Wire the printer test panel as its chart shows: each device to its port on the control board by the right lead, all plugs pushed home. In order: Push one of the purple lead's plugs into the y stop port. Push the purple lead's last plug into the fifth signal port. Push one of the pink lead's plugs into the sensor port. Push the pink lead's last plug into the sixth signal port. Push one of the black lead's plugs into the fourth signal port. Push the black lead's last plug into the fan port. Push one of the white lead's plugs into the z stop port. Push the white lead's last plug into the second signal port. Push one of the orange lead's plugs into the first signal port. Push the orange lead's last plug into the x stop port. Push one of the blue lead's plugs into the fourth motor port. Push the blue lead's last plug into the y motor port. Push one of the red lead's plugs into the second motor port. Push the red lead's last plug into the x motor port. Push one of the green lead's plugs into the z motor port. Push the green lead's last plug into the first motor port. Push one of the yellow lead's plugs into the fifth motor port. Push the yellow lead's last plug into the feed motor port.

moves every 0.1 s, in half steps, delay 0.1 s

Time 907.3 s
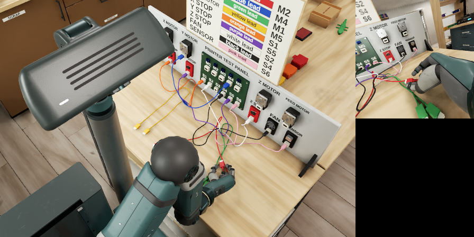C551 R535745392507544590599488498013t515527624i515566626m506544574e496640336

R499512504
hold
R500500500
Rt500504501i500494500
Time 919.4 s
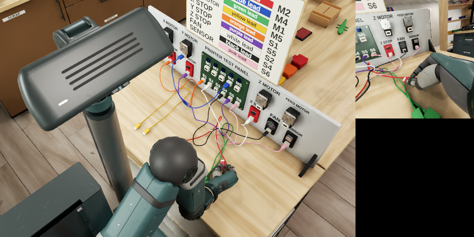C551 R538748393506556583599483504000t520537624i516556625m507545564e496639335

R510506498
hold
R506504499498500500500
R504504499
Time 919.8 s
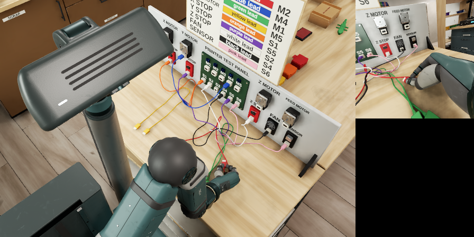C551 R539748393505556582599490501000t521537624i516556625m507545564e495638334

hold
Rt495504498i501497499m500500501
Rt495498499i500503500m500500502
Rt494492500i499510501m500499507
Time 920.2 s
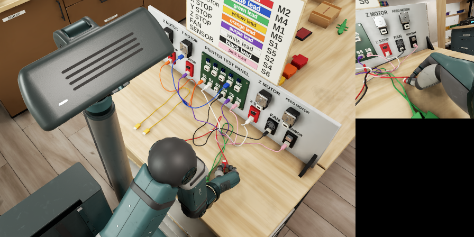C551 R539748393505557582599490501000t521537624i517555624m507545564e495638334

Rt494490501i498512501m500499505
Rt493490501m500497505
Rt492490501m499499504
Rt491492500i500501500
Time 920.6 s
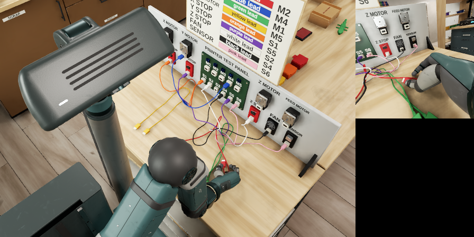C551 R539748393505557582599490501009t521531624i515566625m507543570e495638334

R502506498t490494500
Rt491497500m500501502
Rt494500500
R502500500496500501500t494501500
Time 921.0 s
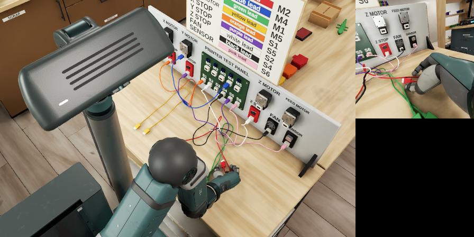C551 R539748393505557582599490501017t516523624i515567625m506543573e495638334

R504494499488498503500t494502500
R505486495482498504500
R507480486481498506500t495502499
R505478474487502507500t500502500
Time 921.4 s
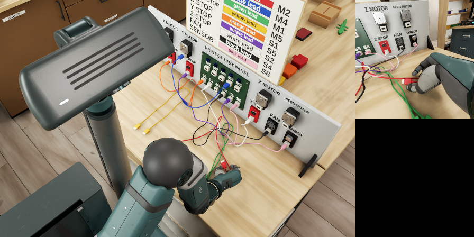C551 R540747392502564577600493503015t511525625i515567625m506543574e493634331

R503480465493506508500t504502500
R502484461498508509500
R503486465499508506500
R503492475499506504500
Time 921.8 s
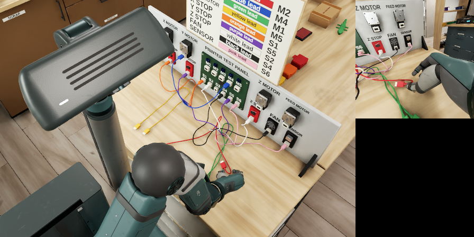C551 R541743385502567574600498499014t514527625i515567625m506543574e489628324

Rt501500500
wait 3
Rt500501500i500499500
Rt500505499i500495499m500500499
Rt500503500i500497500m500501500
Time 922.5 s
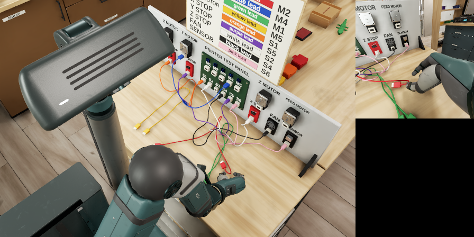C551 R541742383502568574600500497013t515527625i515567625m506543574e488627322

Rt500504499i500496499
Rt500499500i500501500m500500501
R496500509498494492500t500499500i500500501
R492500520492486483500i500501501
R489502533488478474500
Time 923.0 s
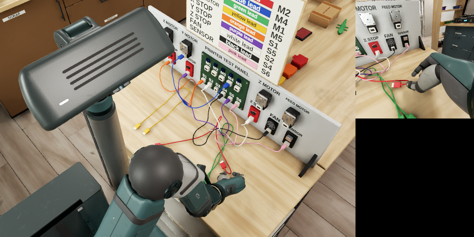C551 R541742383503568574600498498009t515530624i515564625m506543574e488627322

R487504542485472467500
R486506540486474466500
R487508534490480472500
R491514523494486483500
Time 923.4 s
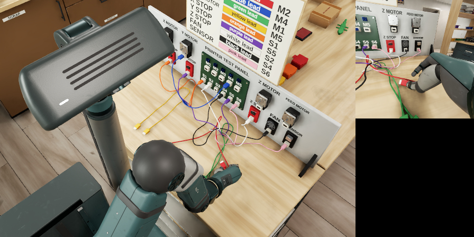C551 R539743390505573568597480515009t515530624i515564626m506543575e489630327

R494520511498494490500
R497520507501496494500
R497520505501498496500t500505500i500494500
hold
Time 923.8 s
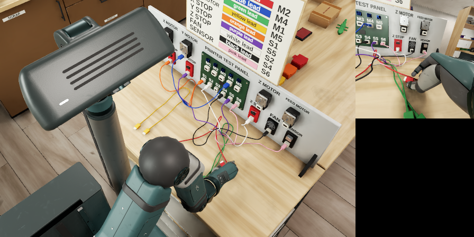C551 R538746393508575566592469524009t515530624i515564626m506543575e492634331

Ri500493500
Rt498498500i501495498
Rt498502499i502491497m500500498
Rt498505498i502489496m500500497
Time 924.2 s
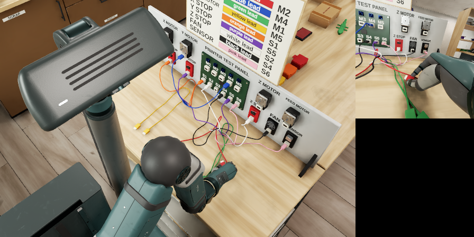C551 R537747394509574566591467525003t518535624i515562627m506543575e492635332

hold
R502506500m500500497
Rm500500497
hold
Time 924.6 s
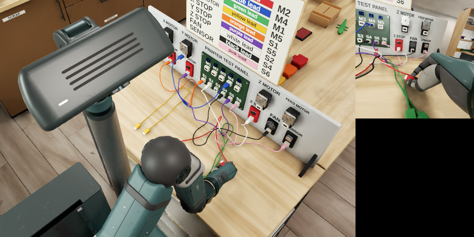C551 R537748394509574566591467525002t518535623i516560626m506543572e492635332

Rm500500497
R502506500499502504500
R504502501496506519500m500500497
R507498503492512537500
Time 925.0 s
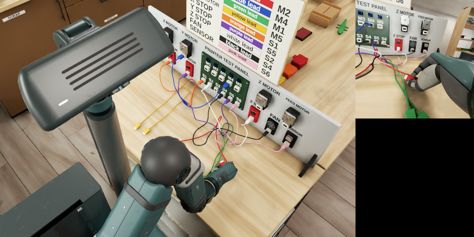C551 R537748394507575566592470524002t518535623i516560626m506544568e492635332

R507498503491516543500m500500497
R504500499492518541500
R502502500495514532500t500503499i501494498m500500497
R500502498496510521500t500502500i500497499m500501499
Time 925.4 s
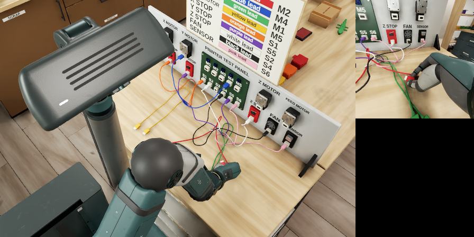C551 R538748394494578562599496516003t516534623i516559626m507544565e488630328

Rt500501500i500499500m500500501
Rt500499500i500501500
R502502500500500500500t500498500i500502500
hold
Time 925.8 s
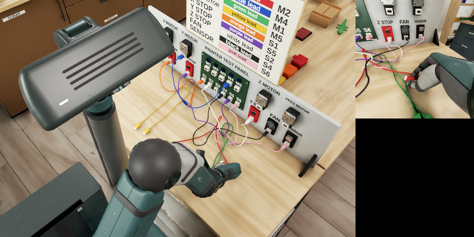C551 R537748394489578561599505511004t516533624i516561626m507544565e487629327

R500500500
Ri500501500
R500500500500498498500
R500500500499498496500i500501500
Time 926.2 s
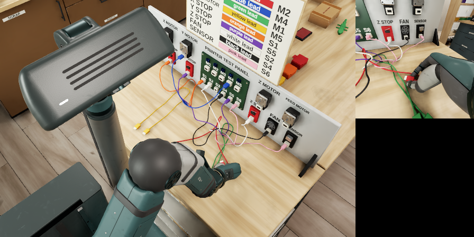C551 R537748394489578561599505511007t516531624i516562626m507544565e487629327

R500502500501498496500i499501500
R500504500501498496500
R500506500501498496500
R498508498501498496500
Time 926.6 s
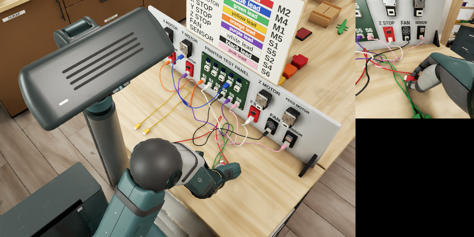C551 R538748394490578561599502512007t516531624i516562625m507544565e488629327

R498508498500498498500
hold
Rt499500499
R500508500
Ri499502500
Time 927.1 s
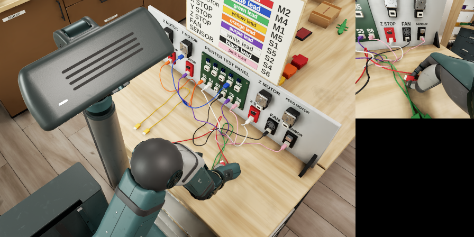C551 R538748394492578562599500514007t516531624i516562625m507544565e488630328

Rt499500500
hold
Rt499498501m500500509
Rt499501500i500497499m500500508
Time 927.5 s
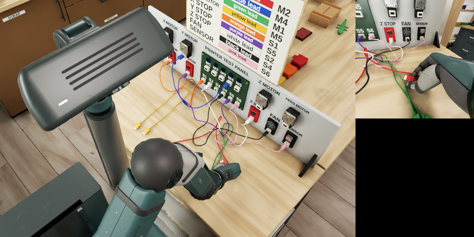C551 R538748394492578562599500514007t516531623i516562625m507544565e488630328

Rt500505499i501493498m500500503
Rt500507499i501491498m500500497
hold
Rm500500497
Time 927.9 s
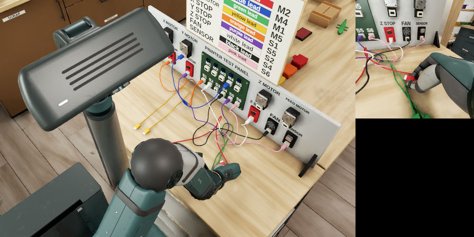C551 R538748394492578562599500514005t517532623i516560624m507543570e488630328

Rt499508498i501492498m500500497
hold
Rm500500498
R500500500t499505499i500495499m500500501
R500494500t499500500i500502500m499500505
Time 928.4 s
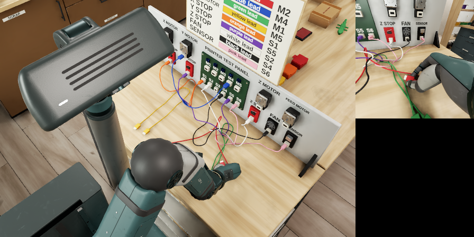C551 R538748394492578562599500514005t517532624i516559625m507544567e488630328

R500494500500500500500t499496500i499506500m499500504
Ri499506500
R498498498t499496500i499505500m500500502
R494500499t499498501m500500502
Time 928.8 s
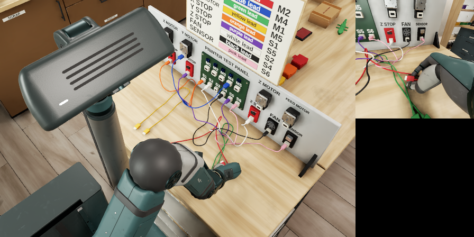C551 R538747394491579561599500514010t516529624i515564625m506544571e488629327

R494502499501496496500i500501500m500500502
R496506499500496492500m500500502
R498506498502496489500m500500502
R498508498502496491500
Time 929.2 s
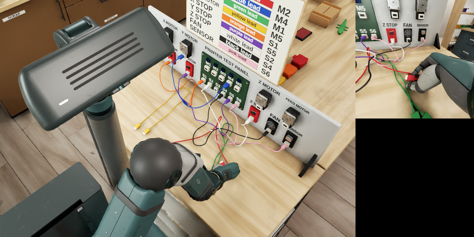C551 R537748394493579561599497515013t515527625i515567625m506543573e488629327

hold
R500508502500498498500
R502506502
Rt497499500
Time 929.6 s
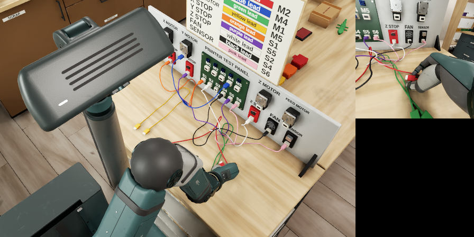C551 R536748394494578562598493518011t517529624i515567625m506543574e488630328

Rt497498500
R502502502493496497500t496498500
R500494502484488493500
R502492500481486490500t496498500
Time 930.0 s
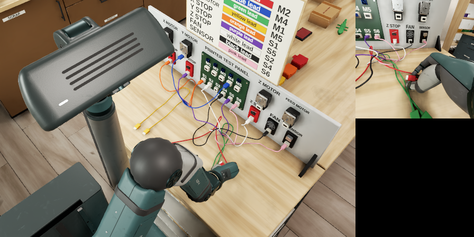C551 R536748394494580559598493520012t517529624i515567625m506543574e488630328

R505494497490490490500
R507500496498496492500t499499500
R504504499503498493500t501500500
R502506500
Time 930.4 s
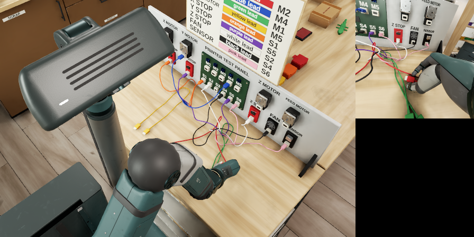C551 R537747394496584554596488527014t514527624i515567625m506543574e487629327

R500508500t501501500
R500508500
hold
hold
R502496502495500503500
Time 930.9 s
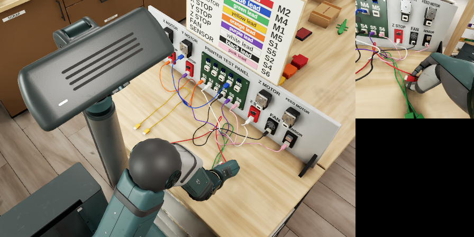C551 R537747394496584554595487527012t516528624i515567625m506543574e488629327

R505486503486498509500t499503500i500496500
R507478505475496516500t499504500
R507476505467492519500i500496500
R507482505469490517500t500504500i500496500
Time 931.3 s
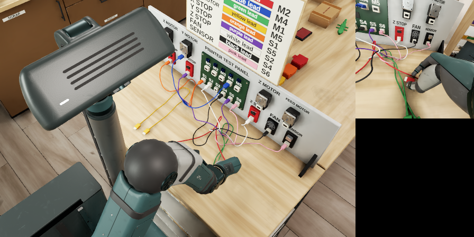C551 R537745394490588546595495529009t515530624i515564625m506543574e485627325

R505488503476492513500t500501500i500498500
R502494502487496507500t501505499i501494499m500500498
Rt500501500i500499500m500501500
Rt500504499i500495499m500500499
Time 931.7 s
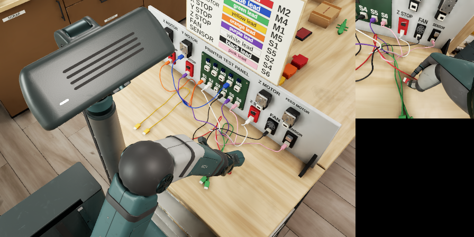C551 R538743394480593530594509534004t515533624i516561625m506543574e484625323

Rt500499500i499500500m500500501
Rt500504499i501496499m500500499
R500498500t500499500i500501500m500500501
Rt500500501i500501501
R503502503495498503500t500501500i500499500
R507504505491498506500t500507498i501492498m500500497
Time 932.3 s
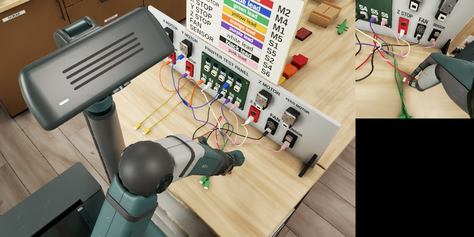C551 R538743394479593529594510534000t515536623i516558625m506544574e484625323

R507504505490498508500t500502499i500498499m500499500
R505504503492498508500t501506498i501495498m500500498
R502502502495500505500t500498501i500502501m500500502
Rt500504499i500496499m500500499
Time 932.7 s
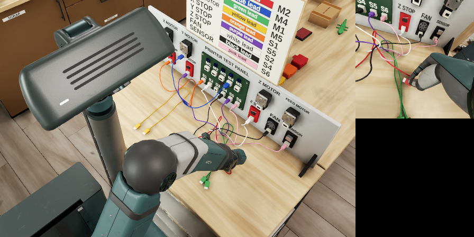C551 R539744395475594523593516534000t515539623i517554624m506543573e485627325

Rt501509497i502491497m500500497
Rt499496501i499504501m500500501
Ri499506502
hold
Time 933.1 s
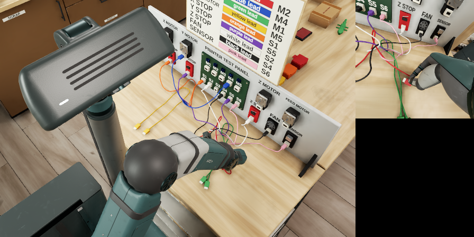C551 R539744395474594522592518534000t516541622i517552624m506543571e486627325

hold
R500504500t500499501
R500508500
R500508500
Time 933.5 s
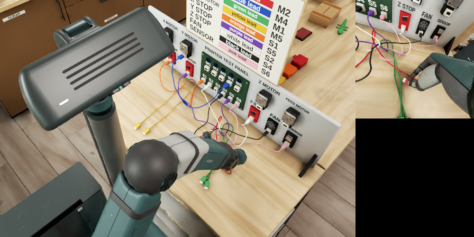C551 R539744395474594522592518534000t515536624i516558626m506543574e486627325

R500506500
R502506500498502502500
R504506501497504505500
R504506501
